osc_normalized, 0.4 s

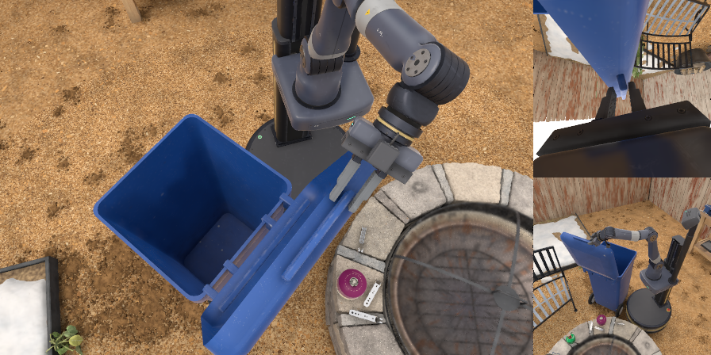R 603 -174 981, 44 -64 -64, 68 70 -24, 25. Camera 781 -336 1555, -40 8 -91, 26 97 -3

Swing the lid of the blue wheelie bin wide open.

[0.208, 0.149, -0.070, -0.078, 0.098, 0.022, 0.55]
